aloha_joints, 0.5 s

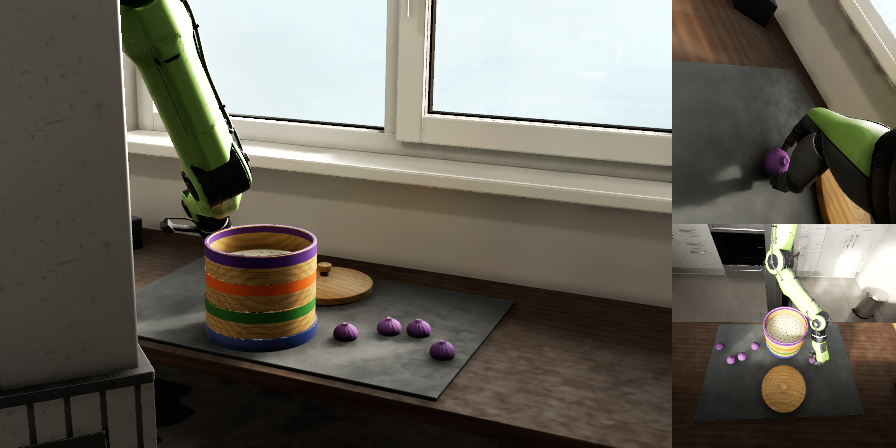R joints 3 23 68 -46 24, 440 -418 33, -17 -16 -97, 91 -41 -9, 21, tips 15 21 124, 16 70 125, 6 44 71, -10 40 63. Torso joints 912. Camera -1253 105 668, 88 -39 -28, -41 -91 1
[0.047, 0.410, 1.189, -0.805, 0.414, 0.22, 0.015, 0.021, 0.124, 0.016, 0.070, 0.125, 0.006, 0.044, 0.071, -0.010, 0.040, 0.063, 0.912]

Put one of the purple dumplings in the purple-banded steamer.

[-0.068, 0.509, 1.597, -1.134, 0.592, 0.06, 0.015, 0.027, 0.123, 0.016, 0.065, 0.125, 0.006, 0.045, 0.066, -0.010, 0.041, 0.059, 0.912]
